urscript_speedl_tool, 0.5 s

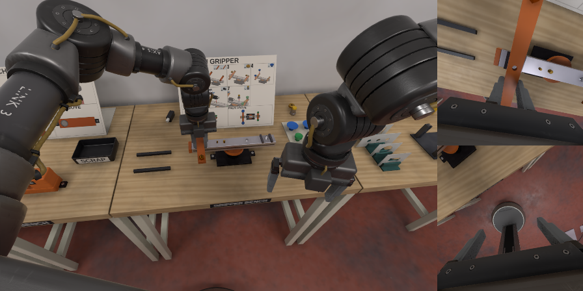R 170 398 216, 0 100 0, 98 0 -19, 110. L -65 552 481, 0 100 0, 99 0 13, 25. Base. Head 11 49. Camera 1543, 0 76 65, 100 0 0

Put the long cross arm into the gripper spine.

speedl(in_tool([0.000, 0.000, 0.000, 0.00, 0.00, 0.00]), a=5) # right
rq_move(0) # right
speedl(in_tool([0.003, 0.003, 0.002, 0.00, 0.01, 0.05]), a=5) # left
rq_move(255) # left
set_base([0.000, 0.000, 0.000])
set_head([0.00, 0.00])
